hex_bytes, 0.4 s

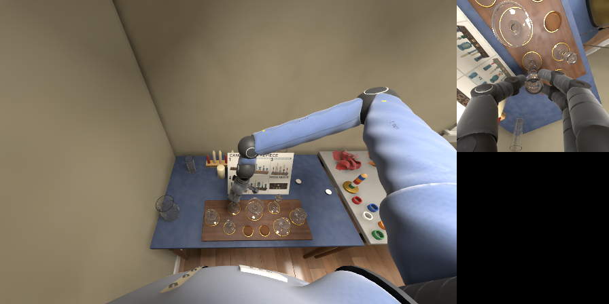R 48 767 384, -9 100 3, -59 -3 -81, 21, tips 0 -23 175, 15 20 178, -15 22 178. Base. Camera 980, 0 74 68, 100 0 0

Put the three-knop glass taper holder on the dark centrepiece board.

73B7F88498068E2805F4E800800800800800800800800800800800800
